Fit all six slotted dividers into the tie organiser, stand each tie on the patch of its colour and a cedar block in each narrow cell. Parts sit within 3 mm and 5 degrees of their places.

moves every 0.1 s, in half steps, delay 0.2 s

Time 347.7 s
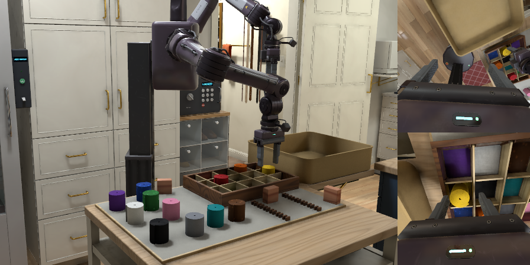C512 R563611629500600500417500445064e506519589 L575543702500600500501500400110e520444758

R459498410
R460498412
R460498412
R460498412
R460498412
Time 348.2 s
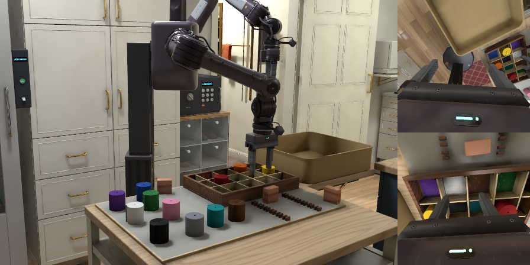C512 R552611603500600500417500445064e488509584 L575542702500600500501500400110e520444758

R459498410
R459498410
R460498412
R460498412
R461496413
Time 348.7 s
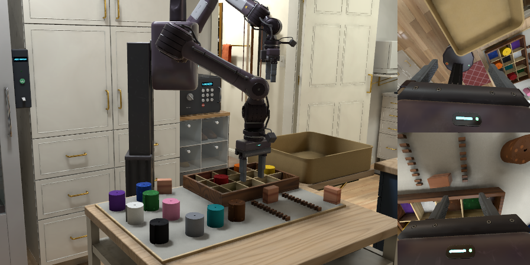C512 R541611578500600500417500445064e478502584 L575542702500600500501500400110e520444758

R460498416e488500500
R464498426
R470500436
R472502446
R480506458
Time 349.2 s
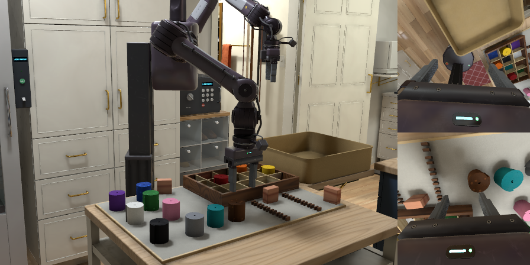C512 R530611554500600500417500445064e475500585 L575542702500600500501500400110e520444759

R486510471
R491508487
hold
hold
hold
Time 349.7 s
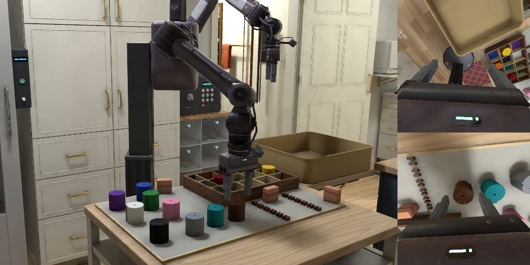C512 R528613548500600500417500445064e477501584 L575543702500600500501500400110e520444759

R497498502
R498504504
R498518508
R498528508
R499526506
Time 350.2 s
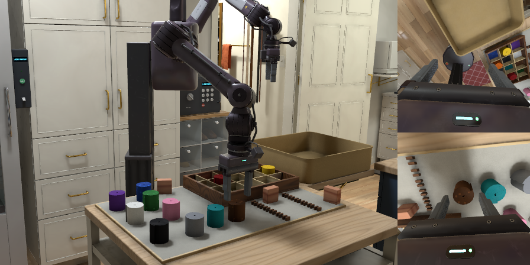C512 R528616549500600500417500445064e478502584 L575542702500600500501500400110e520444759

R498520504
R497508502
hold
hold
hold
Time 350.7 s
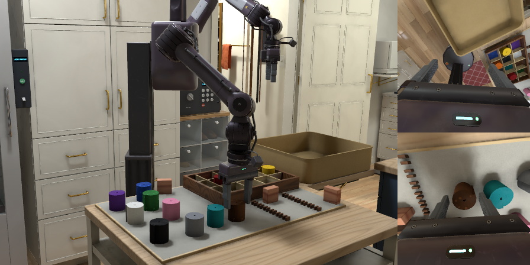C512 R528620549500600500417500445064e480504584 L575543702500600500501500400110e520444759

R499498503499500498481
hold
hold
hold
hold
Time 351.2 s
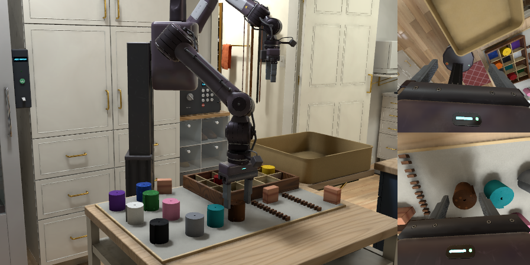C512 R528620549500600500417500445052e479503584 L575542702500600500501500400110e520444759

hold
R497496502
R497480502
R498460504500500500490
R503442515
R506430532
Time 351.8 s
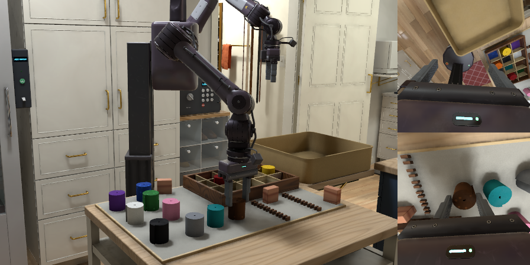C512 R528616549500600500417500445051e477502584 L575543702500600500501500400110e520444759

R514438558
R523454580
R529474593e493506500
R530486598
R530494598503500501500
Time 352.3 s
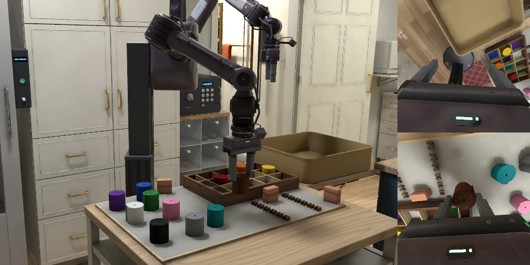C512 R533602566500600499417500445051e471497586 L575542702500600500501500400110e520444759

R527500597
R525502591
R523504583
R519508571
R516512558
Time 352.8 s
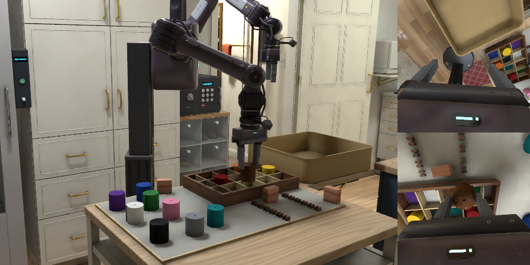C512 R542602591500600500417500445051e475500585 L575543702500600500501500400110e521444758

R511518543
R506520527
R501514513
hold
hold
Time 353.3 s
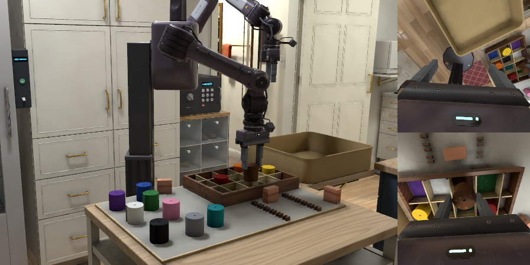C512 R545607601500600500417500445051e481504584 L575543702500600500501500400110e521444758

hold
hold
R498514501
R498530501
R497538502
R497538502
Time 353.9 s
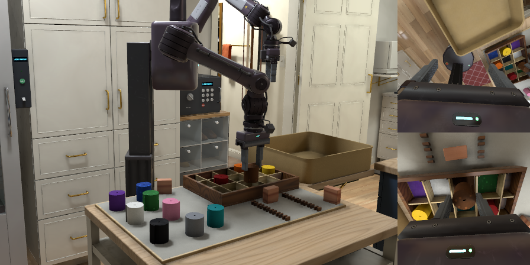C512 R545610601500600500417500445051e483505584 L575542702500600500501500400110e520444758

R498532501
R498522501499500498500
R497510502
hold
hold
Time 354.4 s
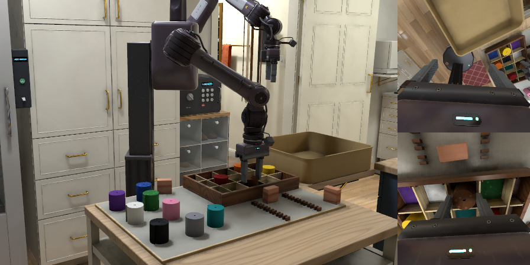C512 R545618601500600500417500445051e485507584 L575542702500600500501500400110e520444758

hold
R498500504500500500513
hold
hold
hold
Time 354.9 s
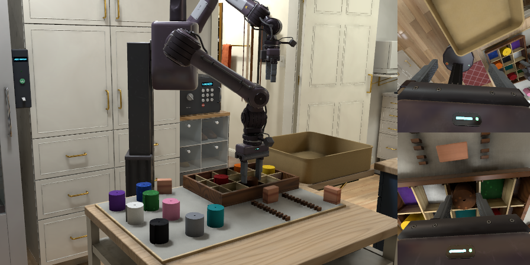C512 R545618601500600500417500445056e485508584 L575543702500600500501500400110e521444758

R498494501
R498476501
R496460498
R484462475
R469472449
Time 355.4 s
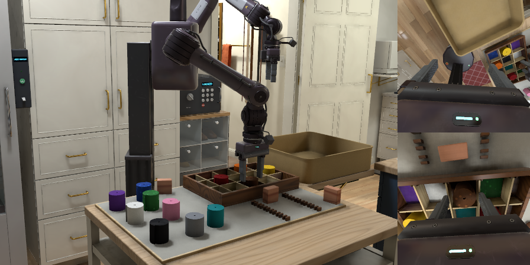C512 R545614601500600500417500445064e483506584 L575543702500600500501500400110e520444758

R459484429
R452494419e467478505
R451498413e470484505
R451498413e477484505
R450498416e482486505
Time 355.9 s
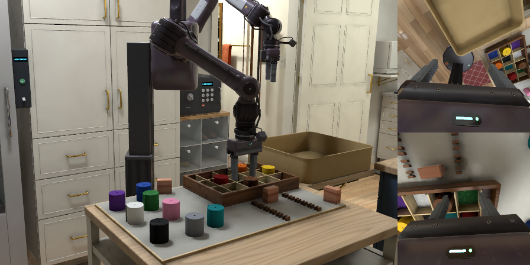C512 R534611581500600500417500445064e473498585 L575542702500600500501500400110e521444758

R452496414
R452496414
R451498417
R455498422
R459498429
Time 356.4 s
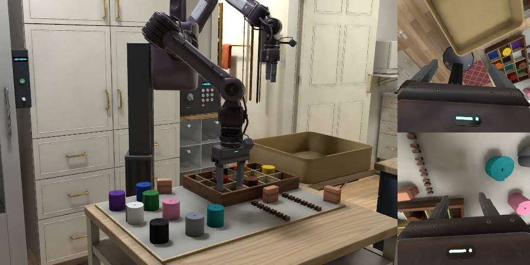C512 R521611556500600500417500445064e469495586 L575542702500600500501500400110e520444759

R466498441
R471500452
R478508466
R485514481
R492510491
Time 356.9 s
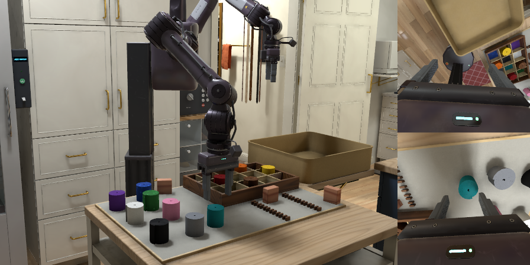C512 R512612540500600501417500445064e472496586 L575542702500600500501500400110e520444759

hold
hold
hold
R498512501
R498526501
R498530501
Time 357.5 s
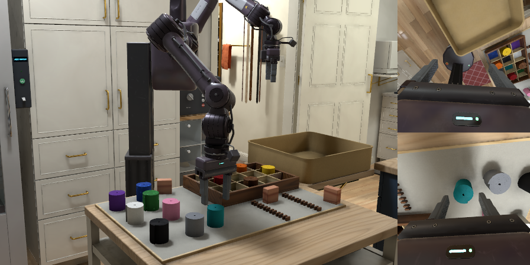C512 R512614539500600500417500445064e473497585 L575542702500600500501500400110e520444759

R498524501
hold
R498500504
hold
hold
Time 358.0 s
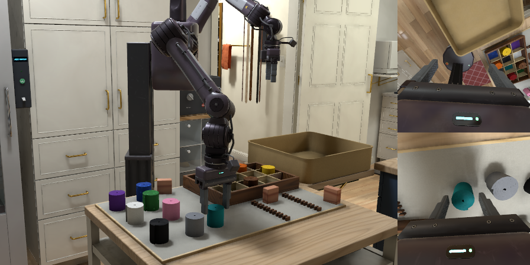C512 R512620539500600500417500445064e476500585 L575543702500600500501500400110e520444759

R498498501500500500482
hold
hold
hold
hold
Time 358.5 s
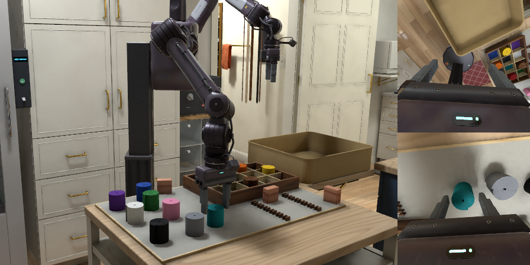C512 R512620539500600500417500445052e476500585 L575542702500600500501500400110e520444759

hold
R498494504
R499476503500500500490
R500454504
R504436521e467476507
R509430544
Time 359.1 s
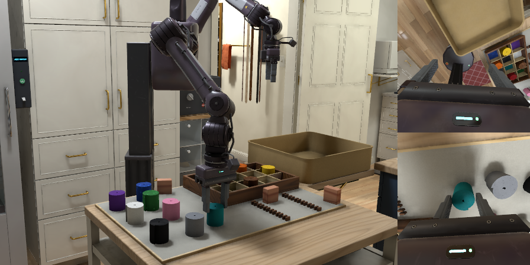C512 R512615539500600500417500445051e474497585 L575543702500600500501500400110e520444759

R516442568
R523460587500500500500
R530476598
R531488599
R529496600
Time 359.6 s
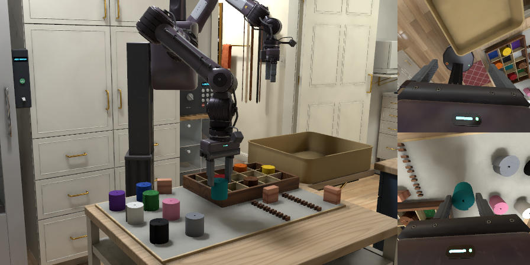C512 R517602555500600499417500445051e463490589 L575542702500600500501500400110e521444758

R527498601e501512497
R527498601
R527498601
R527500601
R529500600
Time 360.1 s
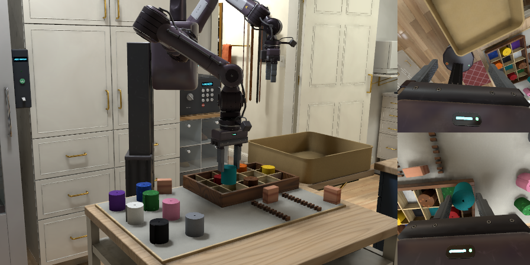C512 R525601583500600500417500445051e463491588 L575543702500600500501500400110e521444758

R526502592
R524506585
R519510574
R515514560
R508518542
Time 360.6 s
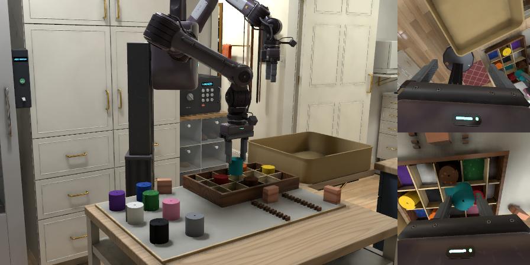C512 R534603610500600500417500445051e474498585 L575543702500600500501500400110e521444758

R505520526
R500512512
hold
hold
R497514502
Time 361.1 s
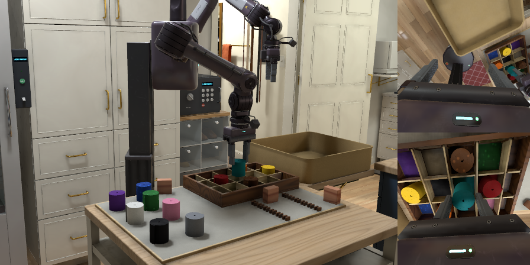C512 R536607616500600500417500445051e479502584 L575543702500600500501500400110e521444758

R498532504
R499540503
R498540501
R497532499
R498522501
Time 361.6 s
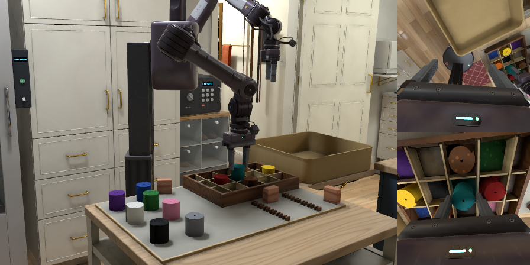C512 R535614616500600500417500445051e482505584 L575542702500600500501500400110e521444758

R497510502
hold
hold
hold
R498498501
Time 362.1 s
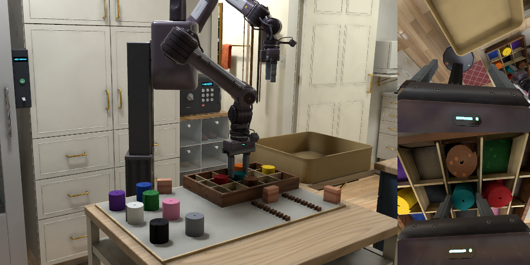C512 R536618616501600500417501445051e483506584 L575542702500600500501500400110e521444758

hold
hold
hold
R497498502499500498513
hold
R498498501500500500500
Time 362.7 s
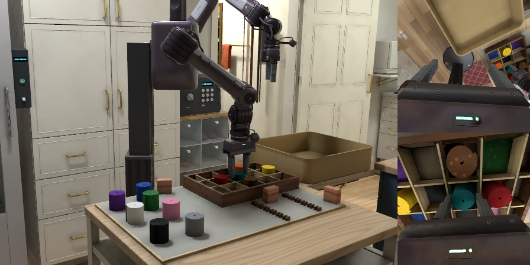C512 R536618616501600500417501445051e483506584 L575542702500600500501500400110e521444758

hold
hold
hold
hold
hold
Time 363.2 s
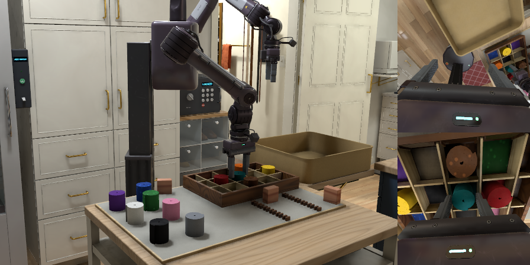C512 R536618616501600500417501445055e483506584 L575542702500600500501500400110e521444758

R498498504
R498484504
R495466503499500503500
R477462484
R455468460
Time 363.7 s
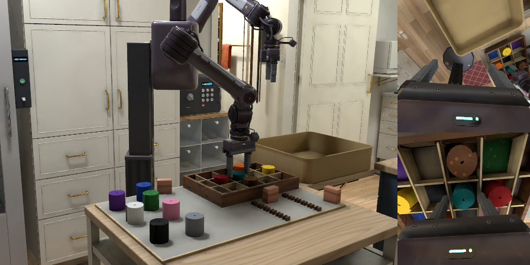C512 R536616616501600500417500445064e482505584 L575543702500600500501500400110e521444758

R433482444
R419492438
R413498439
R411498443e441446526
R406498451
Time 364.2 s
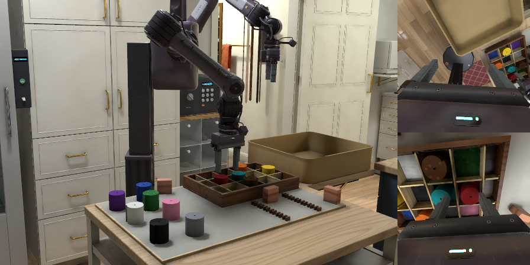C512 R517611601499600500417499445064e466489588 L575542702500600500501500400110e521444758

R404498458
R399498465
R398498471
R395498477e467468531
R393498486e467474531
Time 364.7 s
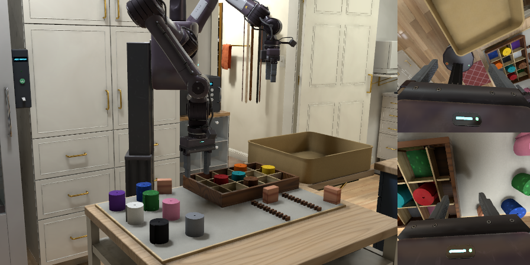C512 R491611589499600500417499445064e454475597 L575542702500600500501500400110e521444758

R399498494
R403498501
R417498504e512478507
R429498505e534480494
R447506506e527498487
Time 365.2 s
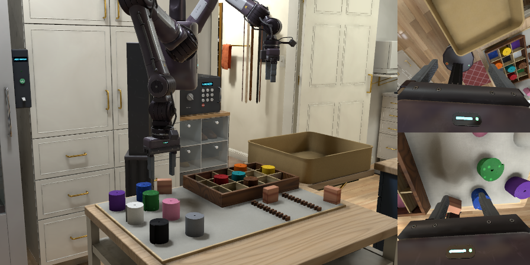C512 R466611587500600500417500445064e450468603 L575542702500600500501500400110e521444758

R464514507e510512486
R479512504
hold
hold
R499500503
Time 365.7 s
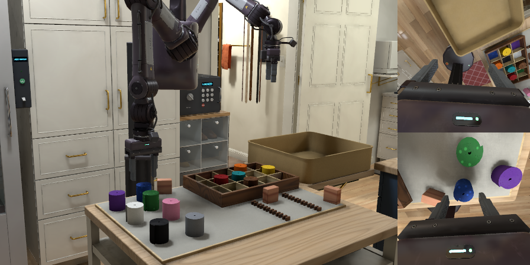C512 R455613588499600500417499445064e453468601 L575543702500600500501500400110e521444758

hold
R501510502
R500524500
R500530500
R498526501
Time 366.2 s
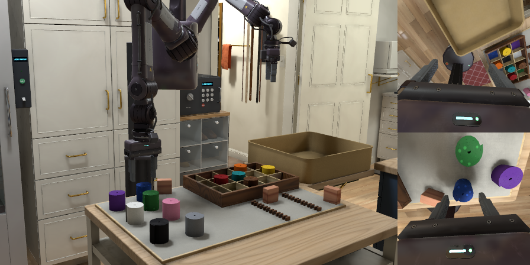C512 R456615588499600500416499445064e454471599 L575542702500600500501500400110e521444758

R497516502
hold
hold
hold
R498498501499500498482
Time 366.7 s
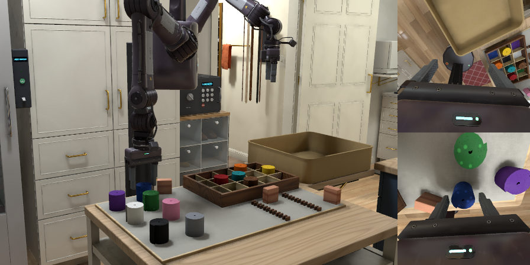C512 R455620588499600500416499445064e454475597 L575542702500600500501500400110e521444758

hold
hold
hold
hold
hold
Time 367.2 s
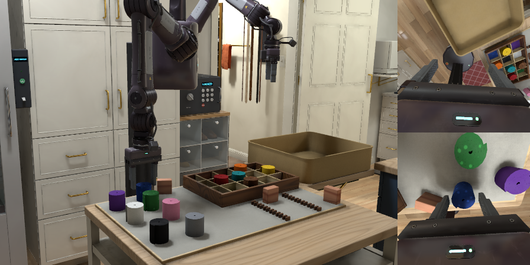C512 R456620588500600499416500445052e454475597 L575542702500600500501500400110e521444758

hold
R499482503
R499460503500500500490
R511440502
R531428499e519440533
R558436498e532448524
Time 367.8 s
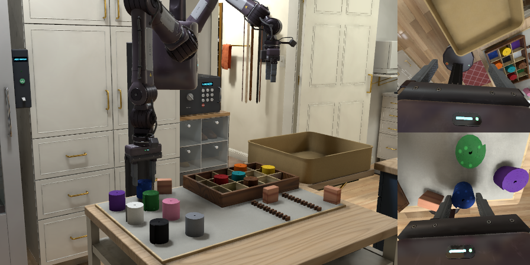C512 R456614588500600500416500445051e454467601 L575542702500600500501500400110e521444758

R585456500e528470513
R599476503e519492500
R601490506502500499500e516508487
R601498513e516520477
R600498519e519526474
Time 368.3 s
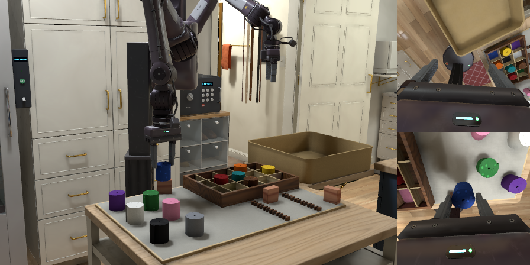C512 R477601588500600500417499445051e461460604 L575543702500600500501500400110e521444758

R600498526e521530470
R598498534e526538467
R597498540e529544464
R594500546e531552463
R590500554
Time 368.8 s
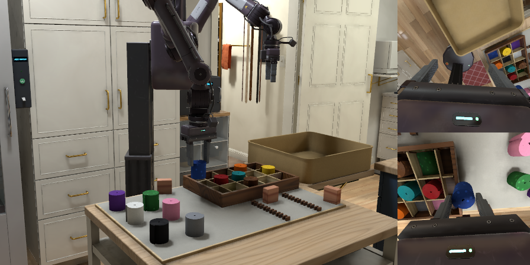C512 R508601595500600500417500445051e467469596 L575542702500600500501500400110e521444758

R584498560
R578498566
R574500574
R570500579
R565498582
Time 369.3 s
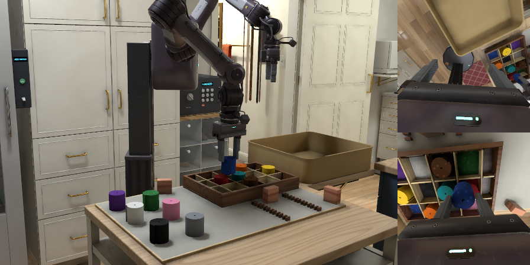C512 R532601612500600500417500445051e478488586 L575542702500600500501500400110e521444758

R558498586
R551500586
R540502577e571594518
R527502561e566538517
R520500549500500500500e557508515
